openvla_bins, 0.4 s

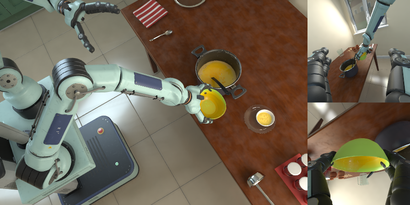R 240 13 1136, 64 18 74, -2 -97 26, 116, tips 0 -68 177, 15 67 179, -15 74 178. L -203 -291 1011, 83 51 -24, -52 86 1, 152, tips 0 92 177, 15 -91 178, -15 -91 178. Camera 1233, -13 -36 -92

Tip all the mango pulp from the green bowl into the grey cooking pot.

176 178 151 110 143 118 170 128 128 128 128 128 128 128 128 128 128 128 128 128 128 128 255 128 128 128 128 128 128 128 128 128
